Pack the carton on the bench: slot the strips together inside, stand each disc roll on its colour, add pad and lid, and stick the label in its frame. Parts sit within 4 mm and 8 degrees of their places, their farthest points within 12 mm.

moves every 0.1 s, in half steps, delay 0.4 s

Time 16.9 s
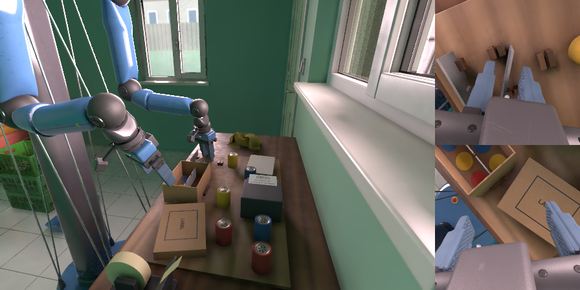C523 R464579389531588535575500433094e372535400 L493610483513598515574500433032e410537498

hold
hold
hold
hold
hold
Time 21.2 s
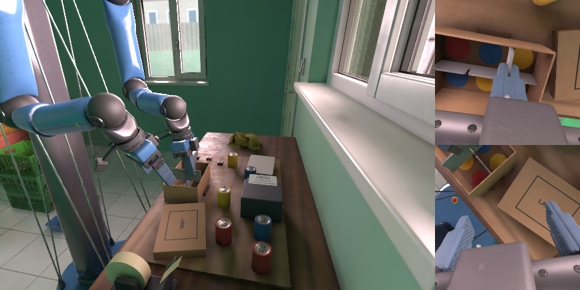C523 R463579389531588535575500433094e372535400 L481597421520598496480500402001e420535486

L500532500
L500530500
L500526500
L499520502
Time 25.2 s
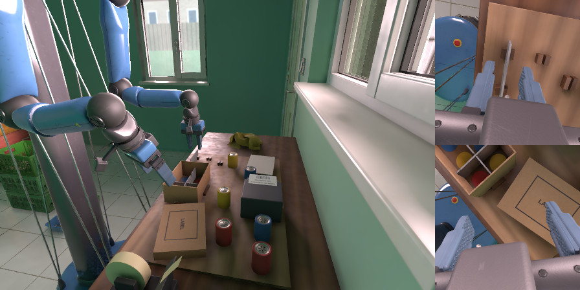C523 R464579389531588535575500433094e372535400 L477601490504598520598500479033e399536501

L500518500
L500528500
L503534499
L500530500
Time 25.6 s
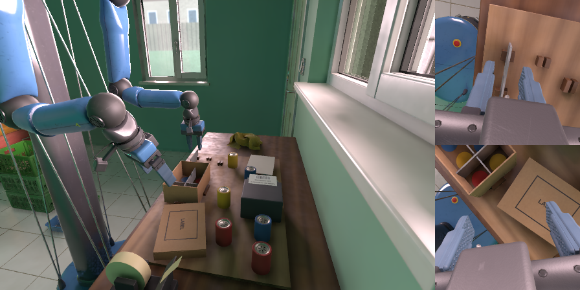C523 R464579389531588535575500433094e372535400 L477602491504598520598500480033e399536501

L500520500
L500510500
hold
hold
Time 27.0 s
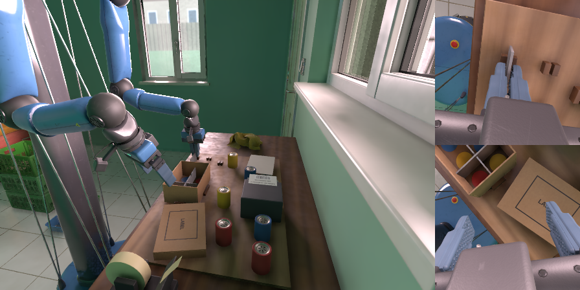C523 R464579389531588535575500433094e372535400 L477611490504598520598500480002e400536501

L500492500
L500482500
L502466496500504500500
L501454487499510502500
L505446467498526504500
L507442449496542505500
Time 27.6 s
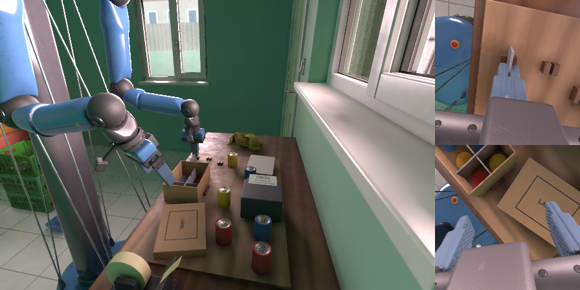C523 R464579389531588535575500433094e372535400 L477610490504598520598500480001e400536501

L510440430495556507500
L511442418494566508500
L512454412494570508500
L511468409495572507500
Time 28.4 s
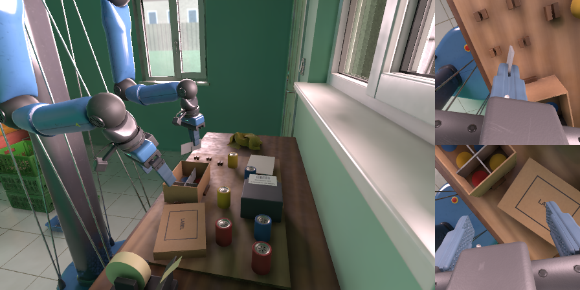C523 R464579389531588535575500433094e372535400 L480589470507599512571504429001e406536501

L510508421496564498500
L509512439496550498500
L505514463498532499500
L501512483498516499500
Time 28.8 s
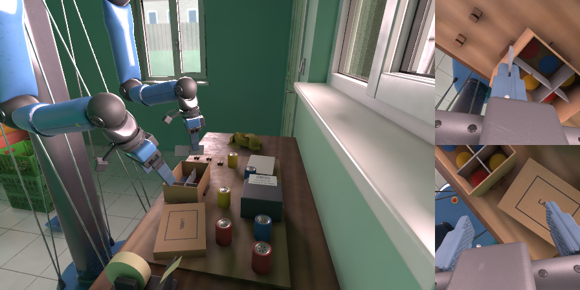C523 R464579389531588535575500433094e372535400 L482587450510599504521502402001e413536496

L501506494
hold
hold
L500506500
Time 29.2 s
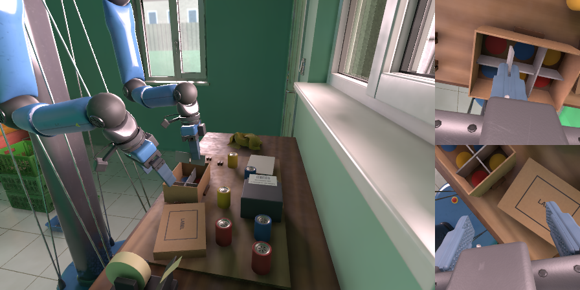C523 R464579389531588535575500433094e372535400 L484589436511599499482501402001e419536491

L500514500
L502518501
L504516502
L504510500500500496500
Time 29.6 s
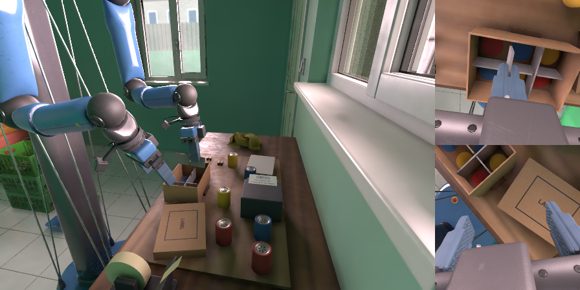C523 R463579389531588535575500433094e372535400 L484590435511599498480500402001e419536490

L503506499498500490500
L498508499497500488500
L497514501497500486500
L497524501
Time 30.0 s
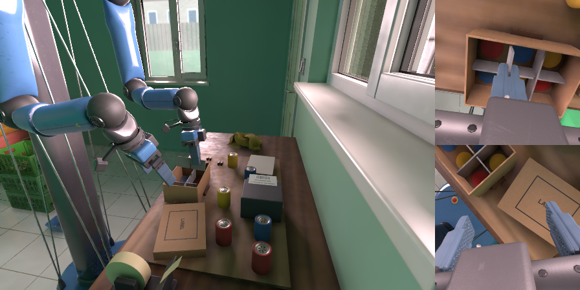C523 R464579389531588535575500433094e372535400 L484594435511599498480500402001e419536490

L497530501
L497532501
L499532502
L500530500
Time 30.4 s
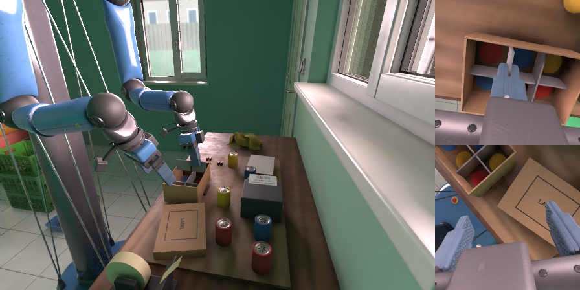C523 R463579389531588535575500433094e372535400 L485596435519598496480500402001e416536493

L499534502
L499536502
L499534502
L498538504
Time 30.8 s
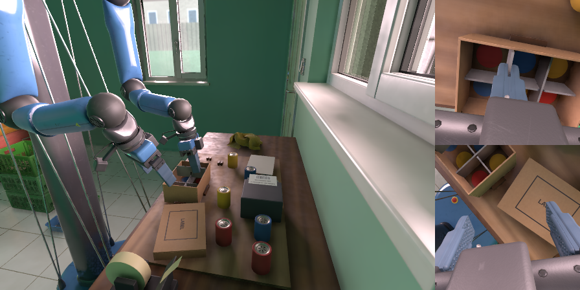C523 R464579389531588535575500433094e372534400 L484602435520598496480500402001e415536493

L498542504
L499544502
hold
hold
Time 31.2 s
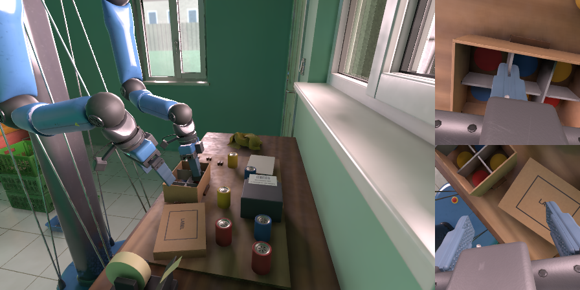C523 R463579389531588535575500434094e372534400 L484605435520598496480500402001e416536492

L498532504
L498520504
L498508504
L498496504
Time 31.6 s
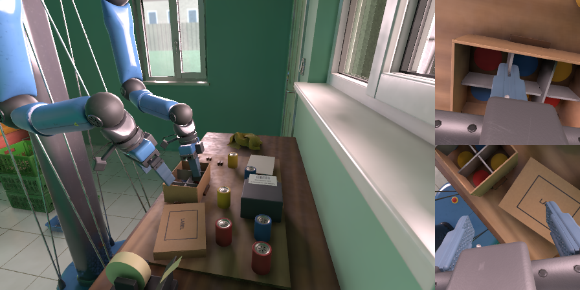C523 R463579390531588535575500434094e372534400 L484605435519598496480499402001e417536492

hold
hold
L499504502
L499512502
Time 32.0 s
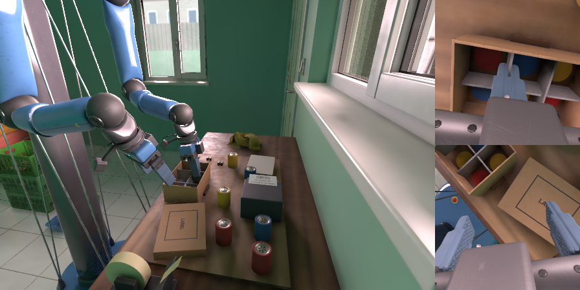C523 R463579389531588535575500433094e372535400 L484605435519598496480500402001e416536493

L499520502501500498500
L499528502
L499536502
L501540503
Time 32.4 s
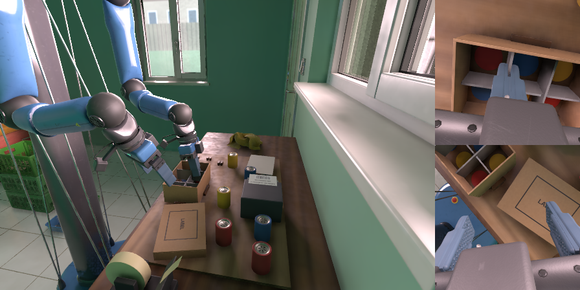C523 R463579389531588535575500433094e372535399 L484605436520598496480500402001e415536493

L502522501
hold
hold
hold
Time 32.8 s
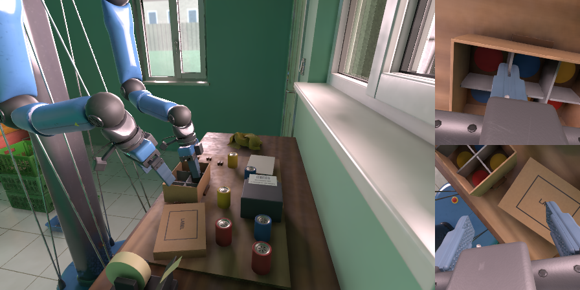C523 R463579389531588535575500434094e372534400 L484607436521598496480500402001e416536493

L499504502
L499502502500498500514
L502500501
hold
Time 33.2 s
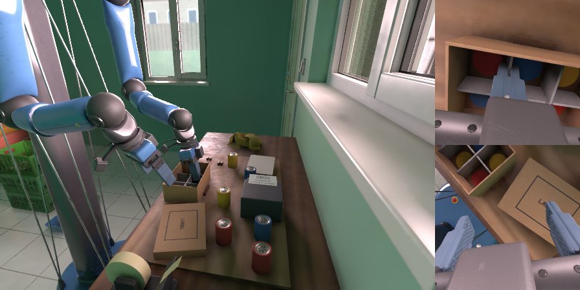C523 R463579389531588535575500433094e372535400 L484610436520598496480500402001e416536492

hold
L500500500
hold
hold
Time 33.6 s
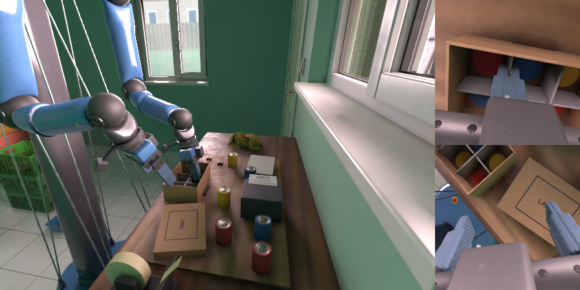C523 R464579389531588535575500433094e372535400 L484610436520598496481500402001e416536493

hold
L500496500
L500490500
L500480500
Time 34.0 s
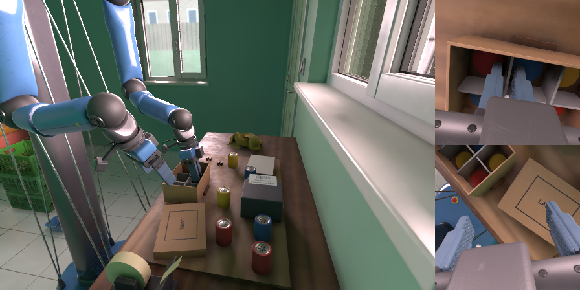C523 R464579389531588535575500433094e372535400 L484610436520598496481500402015e416536493

L498470499500500500503
L498458499
L501450498500502500537
L509454489498510499500
L522466475498520499537
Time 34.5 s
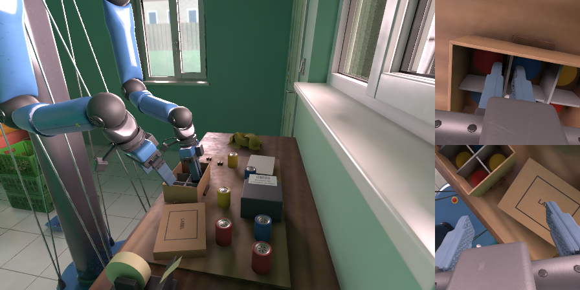C523 R464579389531588535575500433094e372535400 L484607436520598496481500402015e416536493

L539480456497532497500
L552494440496542494500
L559504428494550493500
L562508422493554491500
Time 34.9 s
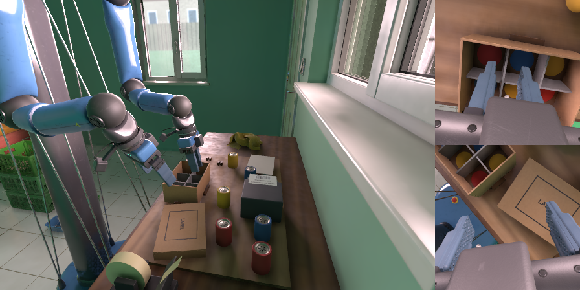C523 R463579389531588535575500433094e372535400 L485598435521598495478500403037e415536493

L559508428494550489500
L551506437494544489500
L537504455495532491500
L523502473496520494500
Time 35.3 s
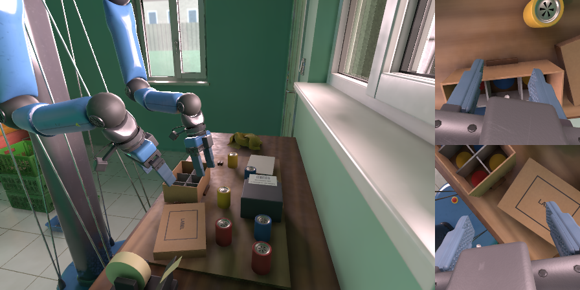C523 R463579389531588535575500433094e372535400 L495596422521597486450498414059e424535485

L509500489499510497500
hold
hold
hold
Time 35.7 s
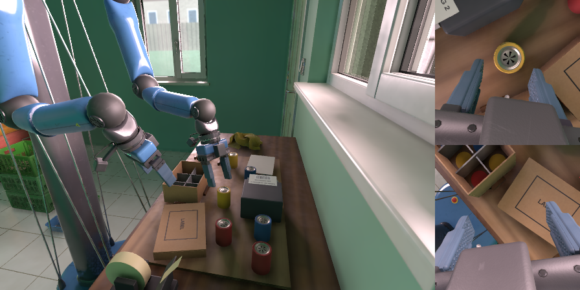C523 R464579389531588535575500433094e372535400 L506597409522594475424500435059e434531476

L500514500
L501526498
L500530500
L500526500
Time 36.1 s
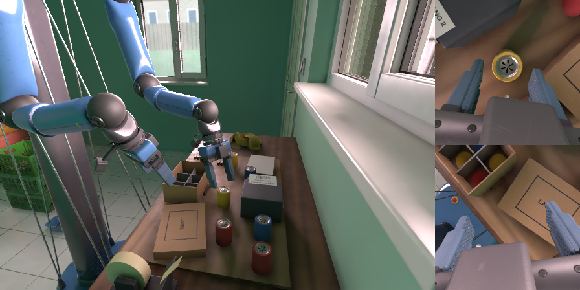C523 R463579389531588535575500433094e372535400 L507597407521594474422501438059e436530475

L500516500
hold
hold
L500498500498500499473
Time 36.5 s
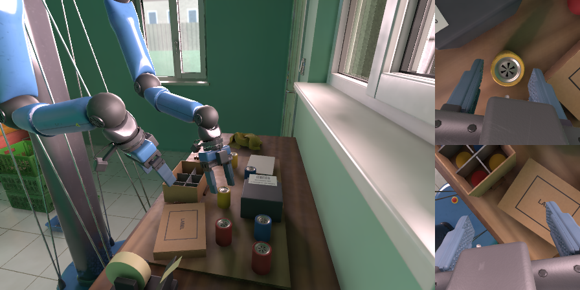C523 R464579389531588535575500433094e372535400 L507603407521594474422501438059e437530475

hold
hold
hold
hold
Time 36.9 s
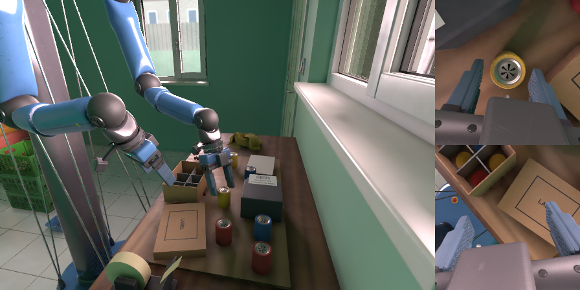C523 R464579389531588535575500433094e372535400 L507604407522594473422500438059e437529474

hold
hold
hold
L497494501
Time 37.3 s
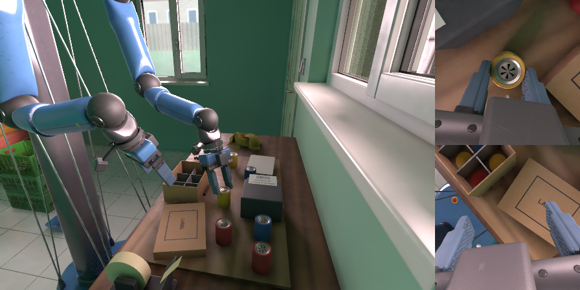C523 R464579389531588535575500433094e372535400 L508604407522594473422500438042e437530475

L497484501
L497468501
L493456501
L481442505
L470432509
L455432513
L443438517
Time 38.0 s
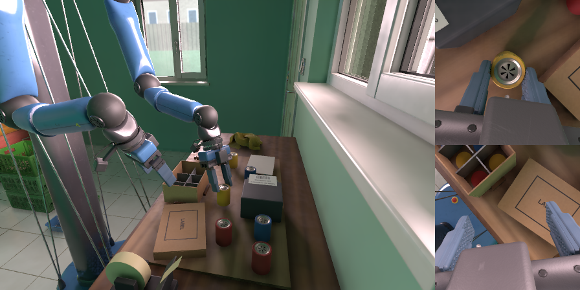C523 R464579389531588535575500433094e372535400 L507600407522594473422500438042e436530475

L430456520
L423476523
L428498521
L443512517
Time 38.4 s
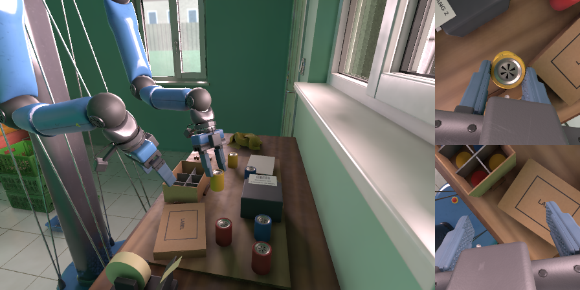C523 R464579389531588535575500434094e372535400 L502589409522594473422500438042e430533480

L465514511
L483512504
L496508500501500503500
hold
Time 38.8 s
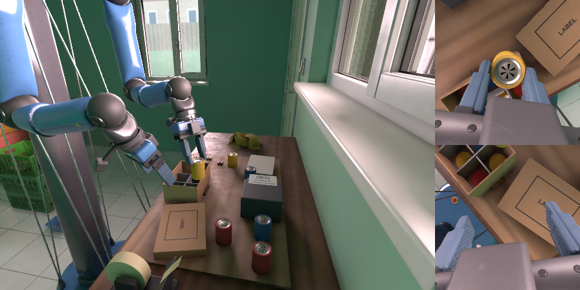C523 R464579389531588535575500434094e372535400 L487581413522594473422500438042e419536489

L500498500500500500500
hold
L499500502
L499508502
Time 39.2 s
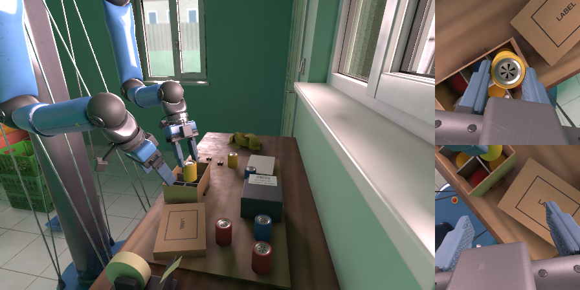C523 R463579389531588535575500433094e372535400 L480584415522594473422500438042e416536492

L499522502
L500540500
L500552500
L500554500
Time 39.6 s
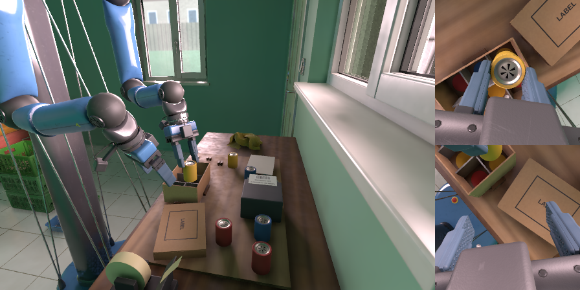C523 R464579389531588535575500433094e372535400 L480584415521594473422500438042e416536491

L500548500
L500536500
L500524500
L501516498
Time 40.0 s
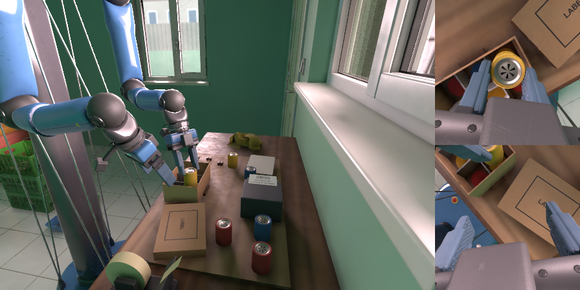C523 R464579389531588535575500433094e372535400 L480592415521594473422500438042e416536492

L501512498500500500510
L500508500500500500504
hold
hold
